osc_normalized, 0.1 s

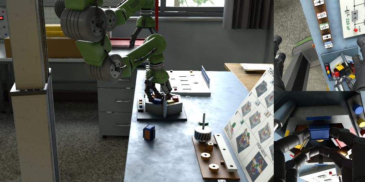R 386 118 74, 16 19 -97, -74 67 1, 27, tips 18 -21 146, 18 22 146, -18 4 141, -18 -6 141. L 390 442 241, 0 0 -100, 88 -48 0, 126, tips 18 74 147, 18 -74 147, -18 -74 147, -18 74 147. Base. Camera 41 -1186 574, 17 93 -33, 98 -18 0

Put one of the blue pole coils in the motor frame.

[0.001, -0.001, -0.015, 0.000, 0.000, 0.000, 0.81, 0.000, 0.000, 0.000, 0.000, 0.000, 0.000, 0.000, 0.000, 0.000, 0.000, 0.000, 0.000, 0.000, 0.000, 0.000, 0.000, 0.000, 0.000, -1.00, 0.000, 0.000, 0.000, 0.000, 0.000, 0.000, 0.000, 0.000, 0.000, 0.000, 0.000, 0.000, 0.000, 0.000, 0.000]
